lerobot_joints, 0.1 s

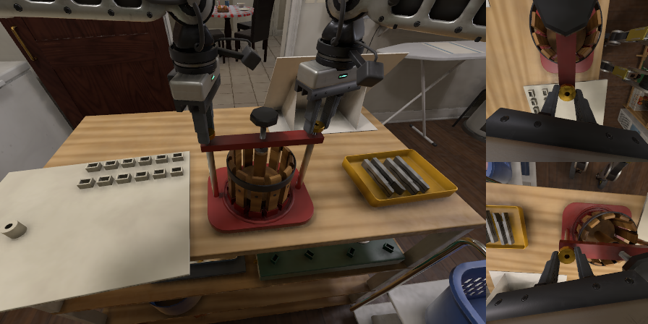R joints 108 26 -99 84 -74 91 -153, 489 -109 227, 0 0 -100, -49 87 0, 29. L joints 118 30 -108 97 -67 84 150, 442 111 227, 0 0 -100, -100 4 0, 29. Torso joints 476. Base. Head 5 44. Camera 122 8 463, 71 7 -70, 10 -100 0
{"right_j1.pos": 108.2, "right_j2.pos": 26.4, "right_j3.pos": -98.6, "right_j4.pos": 83.6, "right_j5.pos": -74.0, "right_j6.pos": 91.5, "right_j7.pos": -153.1, "right_grip.pos": 26, "left_j1.pos": 117.7, "left_j2.pos": 30.0, "left_j3.pos": -108.4, "left_j4.pos": 96.8, "left_j5.pos": -66.7, "left_j6.pos": 84.1, "left_j7.pos": 149.6, "left_grip.pos": 26, "t1.pos": 476.2, "forward.pos": 0.0, "left.pos": 0.0, "turn_left.pos": 0.0, "pan.pos": 5.5, "tilt.pos": 44.1}

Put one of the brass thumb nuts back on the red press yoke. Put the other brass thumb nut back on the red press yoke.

{"right_j1.pos": 107.8, "right_j2.pos": 26.4, "right_j3.pos": -98.7, "right_j4.pos": 83.7, "right_j5.pos": -74.3, "right_j6.pos": 91.2, "right_j7.pos": -153.5, "right_grip.pos": 0, "left_j1.pos": 117.3, "left_j2.pos": 30.0, "left_j3.pos": -108.6, "left_j4.pos": 97.0, "left_j5.pos": -67.1, "left_j6.pos": 83.7, "left_j7.pos": 149.7, "left_grip.pos": 17, "t1.pos": 476.3, "forward.pos": 0.0, "left.pos": 0.0, "turn_left.pos": 0.0, "pan.pos": 5.6, "tilt.pos": 44.1}
